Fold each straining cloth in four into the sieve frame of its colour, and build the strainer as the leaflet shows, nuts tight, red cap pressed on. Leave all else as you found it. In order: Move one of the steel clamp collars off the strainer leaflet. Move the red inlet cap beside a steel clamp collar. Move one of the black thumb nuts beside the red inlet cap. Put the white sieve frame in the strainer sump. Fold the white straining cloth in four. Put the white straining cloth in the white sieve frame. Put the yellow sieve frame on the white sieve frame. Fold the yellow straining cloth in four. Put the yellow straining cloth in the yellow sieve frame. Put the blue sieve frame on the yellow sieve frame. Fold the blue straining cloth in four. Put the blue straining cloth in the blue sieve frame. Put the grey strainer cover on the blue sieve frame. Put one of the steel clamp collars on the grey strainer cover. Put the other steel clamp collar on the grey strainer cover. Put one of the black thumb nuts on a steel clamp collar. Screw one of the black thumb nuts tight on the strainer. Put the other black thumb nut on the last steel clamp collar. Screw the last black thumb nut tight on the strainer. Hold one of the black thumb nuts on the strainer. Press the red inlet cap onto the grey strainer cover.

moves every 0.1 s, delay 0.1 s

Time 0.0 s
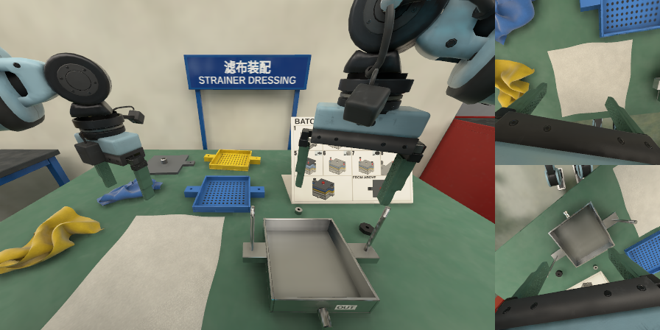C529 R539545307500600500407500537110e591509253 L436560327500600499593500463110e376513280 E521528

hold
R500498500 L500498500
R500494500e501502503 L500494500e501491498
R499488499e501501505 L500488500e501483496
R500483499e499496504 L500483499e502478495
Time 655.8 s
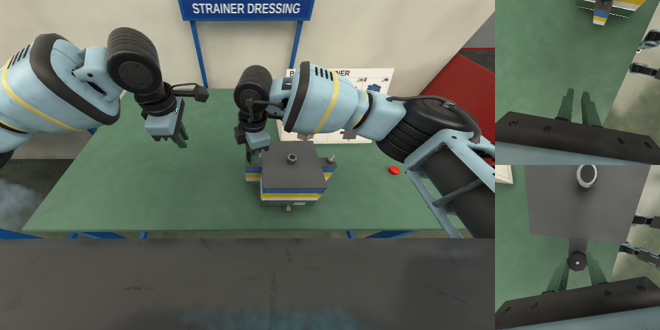C555 R505605330500600499527499404033e578556306 L458589330500599514500514401016e389551291 E500554

hold
R500500500500500500518
hold
hold
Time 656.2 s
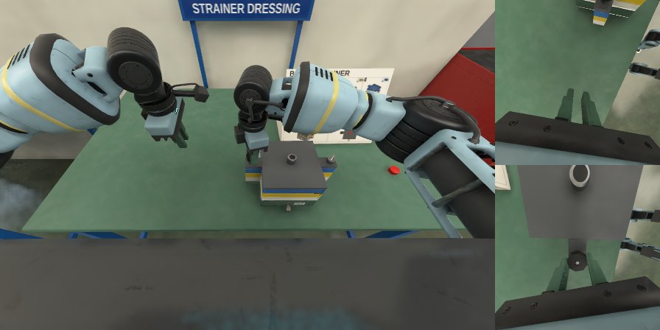C555 R505605330500600499526499404043e578556306 L458589330500599514500514401016e389551291 E500554

hold
hold
hold
R500500500500489500500
R500500500500469500500
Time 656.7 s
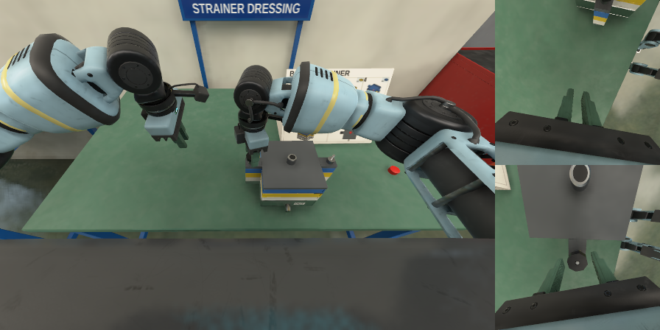C555 R505605330500600499533499405051e578556306 L458589330500599514500514401016e389551291 E500554

R500500500500455500500
R500500500500451500500
R500500500500451500500
R500500500500450500500
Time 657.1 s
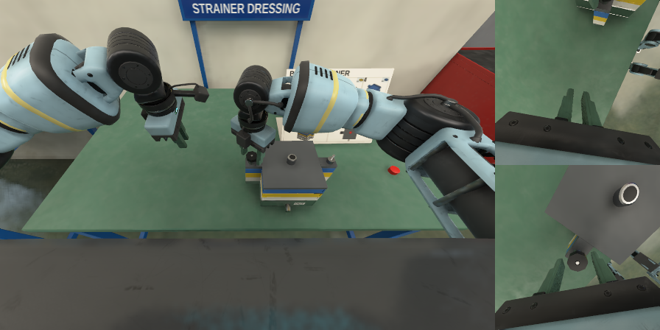C555 R505605330501600499586499449051e578555306 L458589330500599514500514401016e389551291 E500554

R500500500500450500500
R500500500500451500500
R500500500500451500500
R500500501500450500500
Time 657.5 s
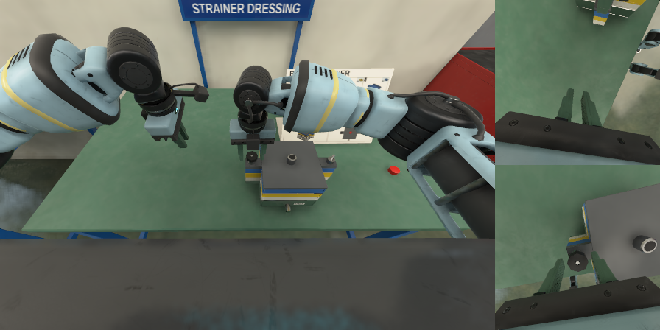C555 R505605330501600500599499512051e578554307 L458589330500599514500514401016e389551291 E500554

R501500501500450501500
R501500500500451501500
R500500500501451500500
R499500500501450500500
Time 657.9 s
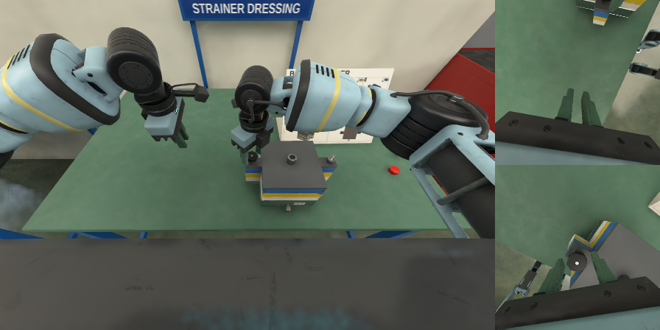C555 R505605330500600500557500582051e579553307 L458589330500599514500514401016e389551291 E500554

R499500499500450500500
R500500500500451500500
R501500500500451500500
R501500500500465500500
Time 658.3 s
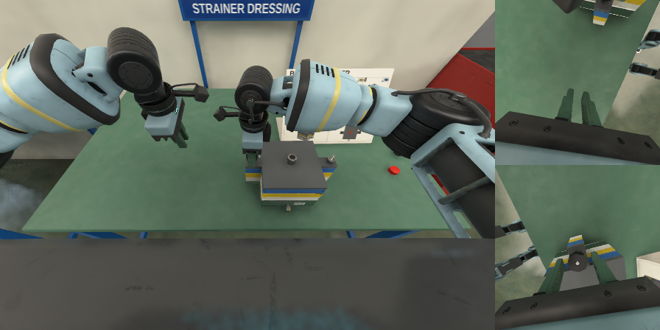C555 R505605330499600500486500599051e579552307 L458589330500599514500514401016e389551291 E500554

R500500500500485500500
hold
hold
hold
R500500500500500500495
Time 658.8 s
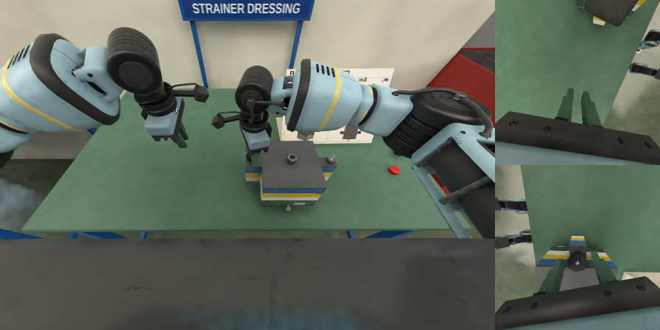C555 R505606330499600500473500596051e579552307 L458589330500599514500514401016e389551291 E500554

hold
R500500500500500500495
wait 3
R500500500500500500495
hold
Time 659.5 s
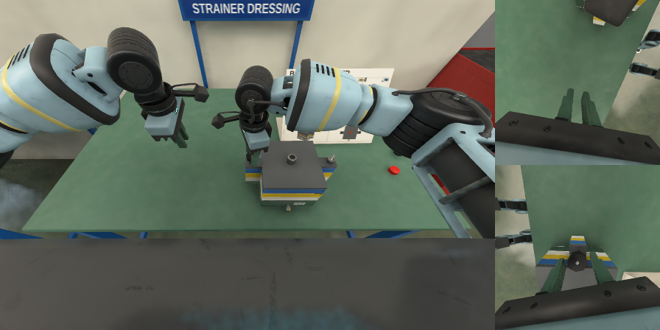C555 R505606330499600500473500596040e579552307 L458589330500599514500514401016e389551291 E500554

R500500500500500500495
hold
R500500500500501500495
hold
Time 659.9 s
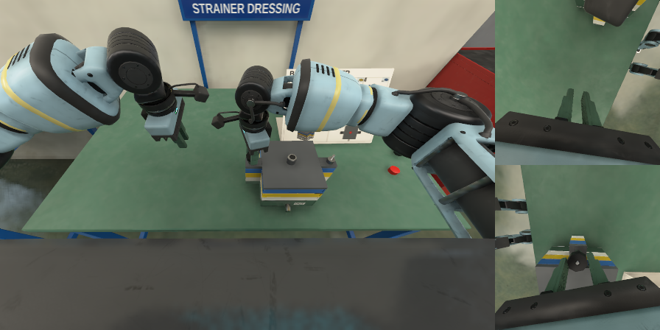C555 R505606330499600500474500596033e579552307 L458589330500599514500514401016e389551291 E500554

R500500500500500500495
hold
R500500500500500500495
R500500500500500500504
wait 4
R500500500500505500500
R500500500500520500500
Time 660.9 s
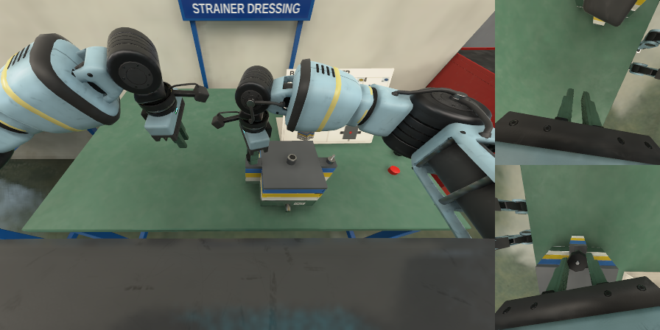C555 R505606330499600500476500597033e579552307 L458589330500599514500514401016e389551291 E500554

R500500500500533500500
R500500500500538500500
R500500500500540500500
R500500500500540500500
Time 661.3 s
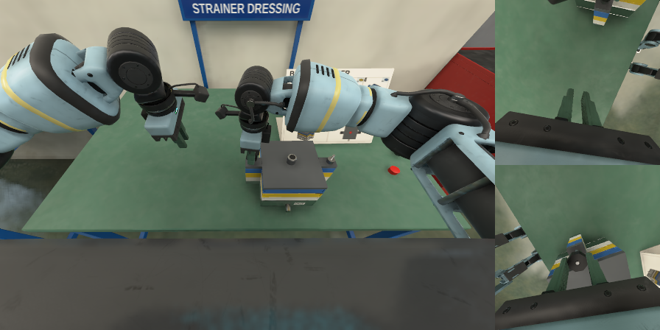C555 R505606330500600500522500597033e579553306 L458589330500599514500514401016e389551291 E500554

R500500500500540500500
R500500500500539500500
R500500500500539500500
R500500500500540500500
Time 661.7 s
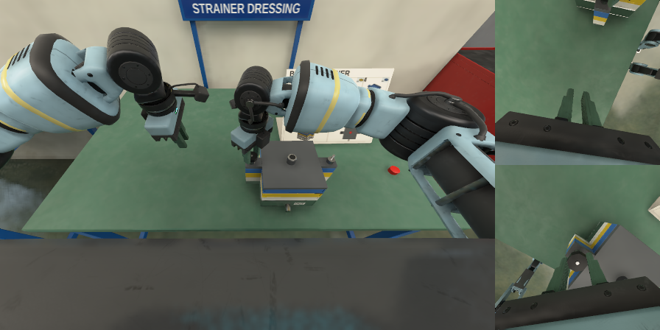C555 R505606330500600501578499562033e579554306 L458589330500599515500515401016e389551291 E500554

R500500500500540500500
R500500500500540500500
R500500500500540500500
R500500500500539501500
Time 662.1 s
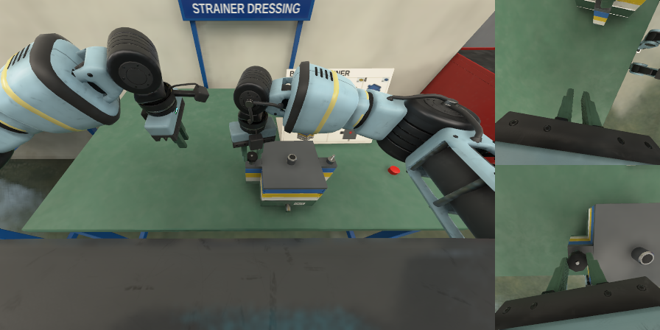C555 R505606330501600500599499514033e578555306 L458589330500599514500514401016e389551291 E500554

R500500500500539501500
R500500500500540500500
R500500500500540500500
R500500500500540501500
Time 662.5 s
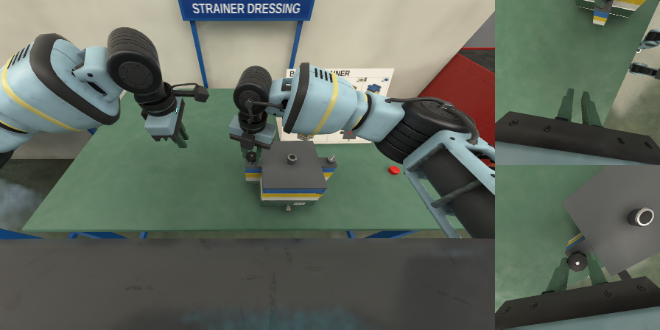C555 R505606330501600500586499450033e578557306 L458589330500599514500514401016e389551291 E500554

R500500500500539501500
R500500500500539500500
R500500500500540500500
R500500500500535500500
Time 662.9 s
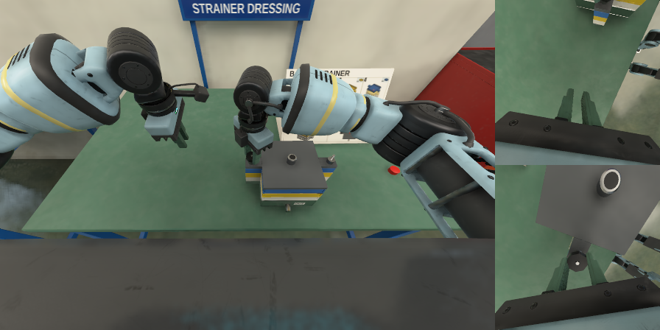C555 R505606330501600500550499413033e578558306 L458589330500599514500514401016e389551291 E500554

R500500500500520500500
hold
hold
R500500500500500500518
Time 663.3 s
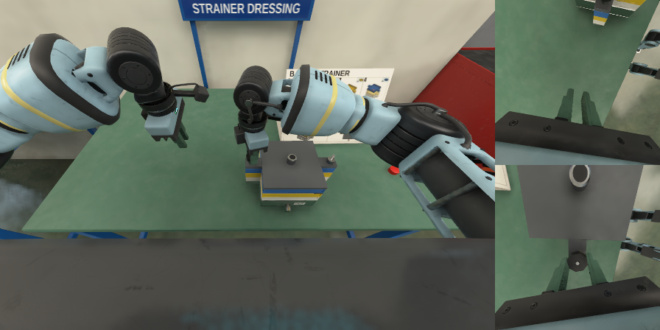C555 R505606330501600500526499404033e578559306 L458589330500599515500515401016e389551291 E500554

hold
hold
hold
hold
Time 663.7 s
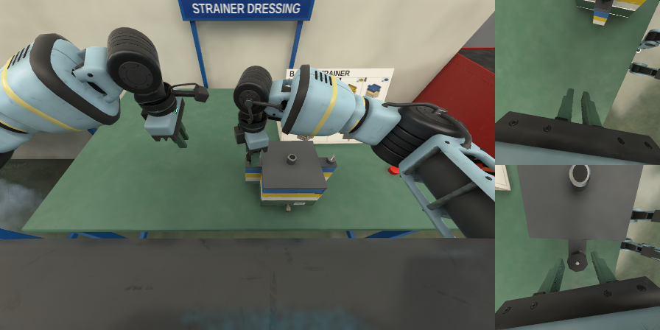C555 R505606330501600500526499404051e578559306 L458589330500599514500514401016e389551291 E500554

R500500500500494500500
R500500500500475500500
R500500500500458500500
R500500500500452500500
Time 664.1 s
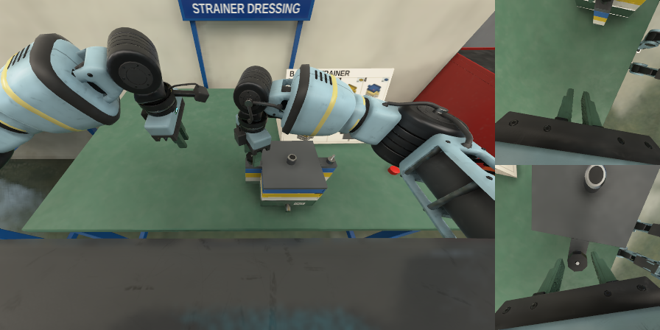C555 R505606330501600500549499413051e578559306 L458589330500599514500514401016e389551291 E500554

R500500500500451500500
R500500500500450500500
R500500500500450500500
R500500500501451500500
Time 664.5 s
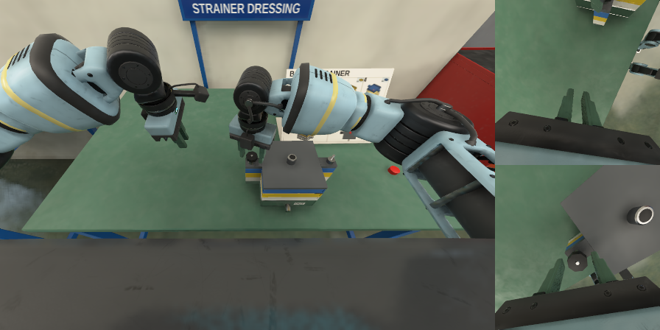C555 R505606330501600500598499479051e578557306 L458589330500599514500514401016e389551291 E500554

R501500501501451500500
R501500501500450500500
R500500500500450500500
R499500500500450500500
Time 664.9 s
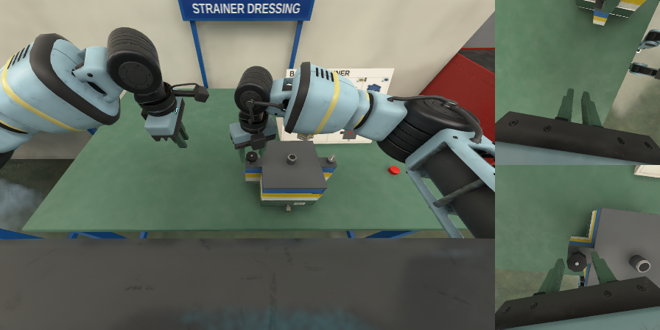C555 R506606330500600501590500543051e579556306 L458589330500599515500515401016e389551291 E500554

R499500499500451500500
R500500499500451500500
R501500500500450500500
R501500501500450500500
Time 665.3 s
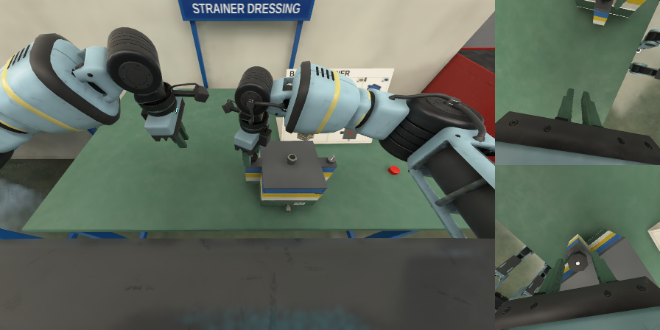C555 R505606330499600500528500596051e579554306 L458589330500599514500514401016e389551291 E500554

R500500500500451500500
R499500500500460500500
R499500500500479500500
R500500500
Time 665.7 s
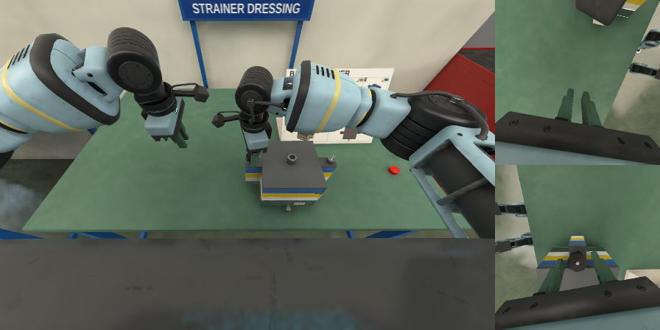C555 R505606330499600500474500596051e579554306 L458589330500599514500514401016e389551291 E500554

hold
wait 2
R500500500500500500495
hold
R500500500500500500495
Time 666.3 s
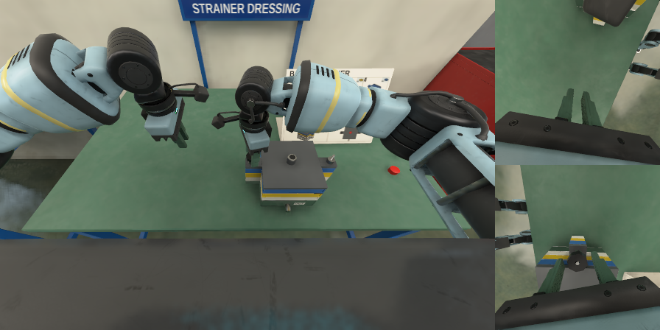C555 R505606330499600500473500596045e579554306 L458589330500599514500514401016e389551291 E500554

R500500500500500500495
hold
R500500500500500500495
hold
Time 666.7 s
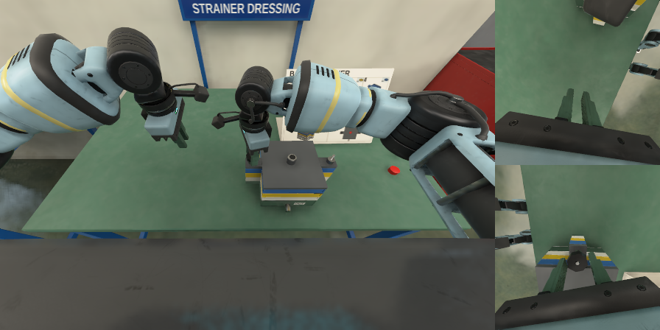C555 R505606330499600500473500596041e579554306 L458589330500599514500514401016e389551291 E500554

R500500500500500500495
hold
R500500500500500500495
hold
R500500500500500500495
R500500500500500500504
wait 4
R500500500500508500500
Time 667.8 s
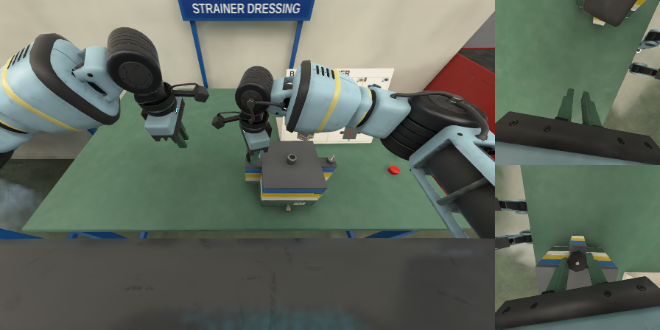C555 R505606330499600500473500596033e579554306 L458589330500599514500514401016e389551291 E500554

R500500500500523500500
R500500500500535500500
R500500500500539500500
R500500500500540500500
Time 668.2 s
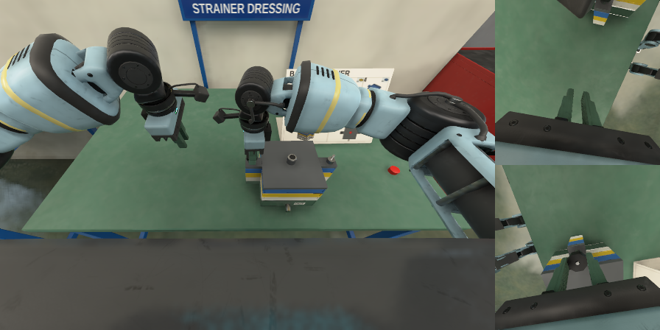C555 R505606330499600500511500599033e579554306 L458589330500599514500514401016e389551291 E500554

R500500500500540500500
R500500500500539500500
R500500500500539500500
R500500500500540500500
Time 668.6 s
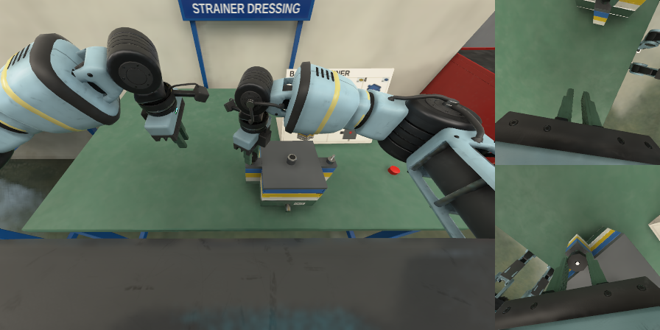C555 R505606330500600501565500576033e579555306 L458589330500599514500514401016e389551291 E500554

R500500500500540500500
R500500500500540500500
R500500500500540500500
R500500500500540500500
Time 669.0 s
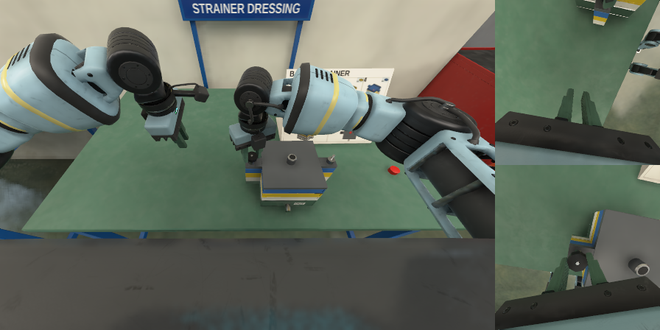C555 R505606330500600501597499526033e578557306 L458589330500599514500514401016e389551291 E500554

R500500500500539500500
R500500500500539500500
R500500500500540500500
R500500500500540500500
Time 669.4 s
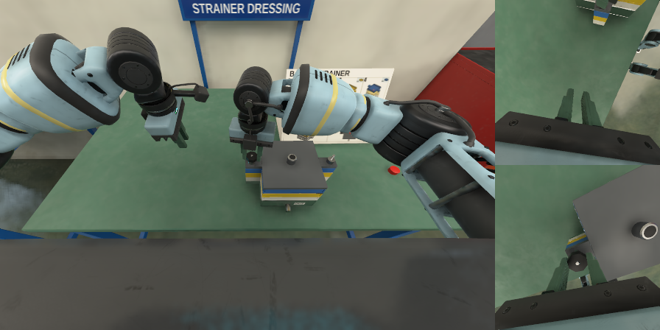C555 R505606330501600500594499467033e578558306 L458589330500599514500514401016e389551291 E500554

R500500500500539500500
R500500500500539500500
R500500500500540500500
R500500500500540500500
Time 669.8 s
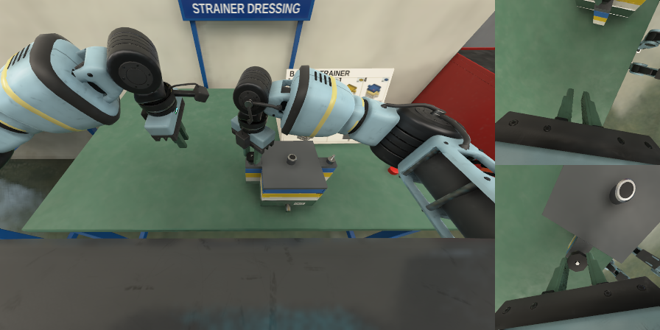C555 R505606330501600500560499420033e577560306 L458589330500599514500514401016e389551291 E500554

R500500500500532500500
R500500500500516500500
hold
hold
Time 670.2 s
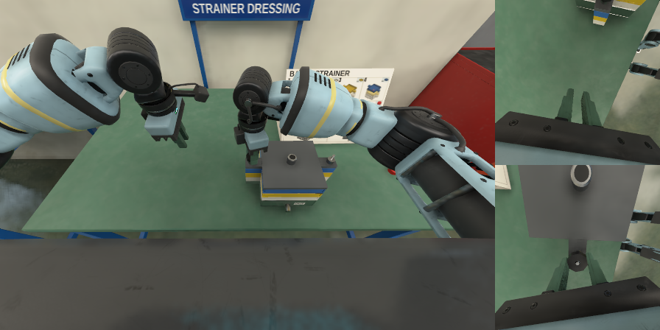C555 R505606330501600499527499404033e577561306 L458589330500599515500515401016e389551291 E500554

R500500500500500500518
hold
hold
hold
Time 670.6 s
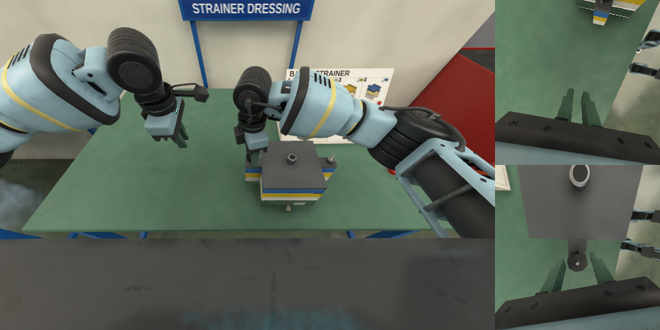C555 R505606330501600499526499404051e577561306 L458589330500599514500514401016e389551291 E500554

hold
R500500500500491500500
R500500500500471500500
R500500500500456500500
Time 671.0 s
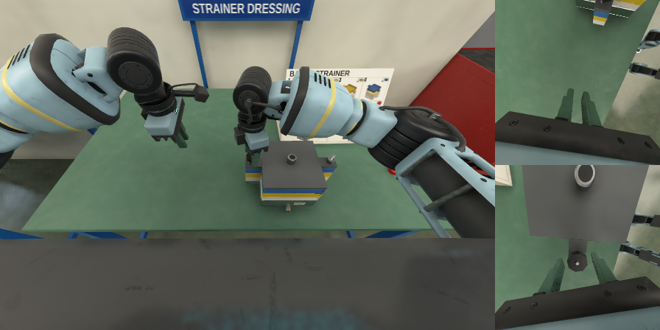C555 R505606330501600500537499407051e577561306 L458589330500599514500514401016e389551291 E500554

R500500500500451500500
R501500500500450500500
R501500501500450500500
R500500501500451500500
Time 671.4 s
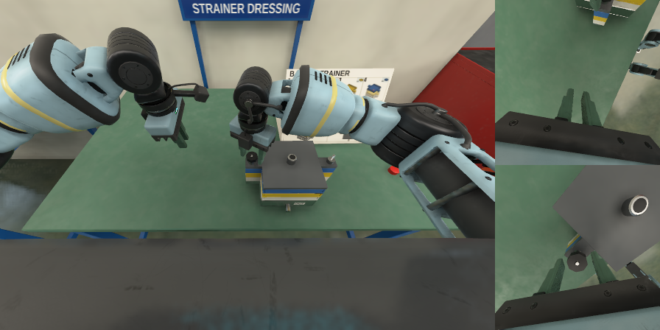C555 R506606330501600500594499465051e578558306 L458589330500599514500514401016e389551291 E500554

R499500500500451500500
R500500499500450500500
R500500499501450500500
R500500500501451501500
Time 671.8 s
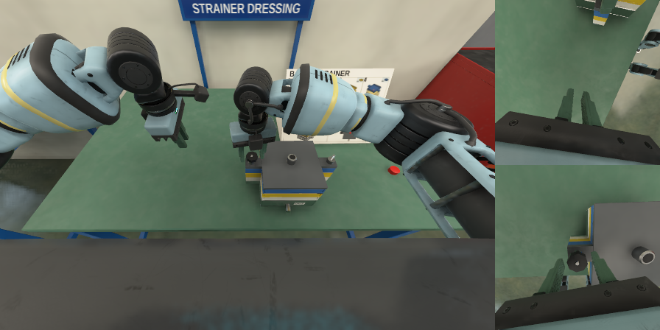C555 R506606330501600501596499529051e578557306 L458589330500599514500514401016e389551291 E500554

R500500501500451500500
R500500500500450500500
R499500500500450500500
R500500500500451500500
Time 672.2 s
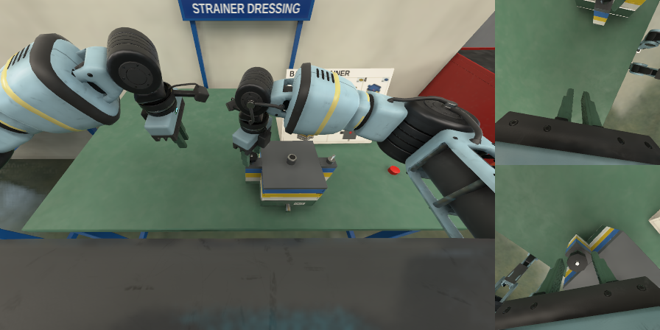C555 R505606330499600501542499591051e579556306 L458589330500599514500514401016e389551291 E500554

R500500500500451500500
R500500500500451500500
R500500500500463500500
R500500500500483500500
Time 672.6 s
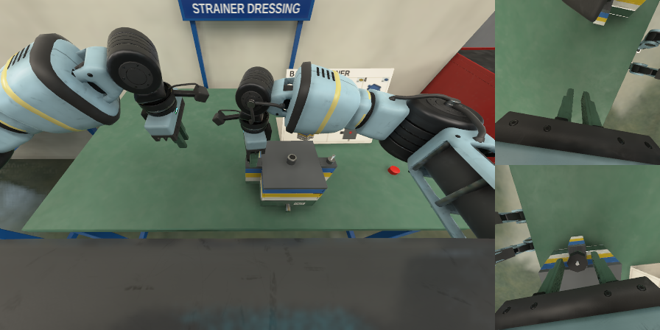C555 R505606330499600500477500597051e579555306 L458589330500599514500514401016e389551291 E500554

hold
hold
hold
R500500500500500500495
hold
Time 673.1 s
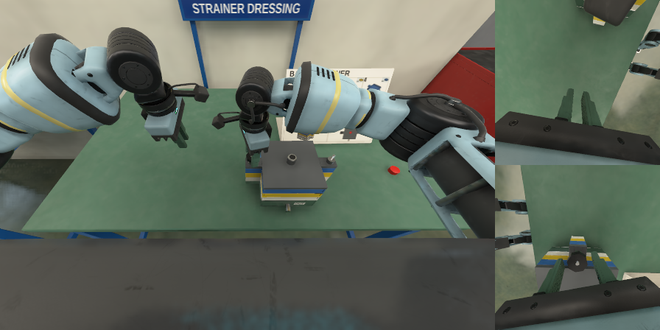C555 R505606330499600500473500596051e579555306 L458589330500599514500514401016e389551291 E500554

R500500500500500500495
R500500500500500500495
R500500500500500500495
R500500500500500500495
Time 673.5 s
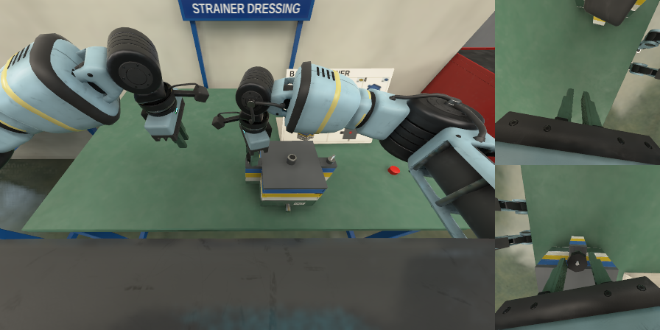C555 R505606330499600500473500596039e579555306 L458589330500599514500514401016e389551291 E500554

R500500500500500500495
R500500500500500500495
R500500500500501500495
hold
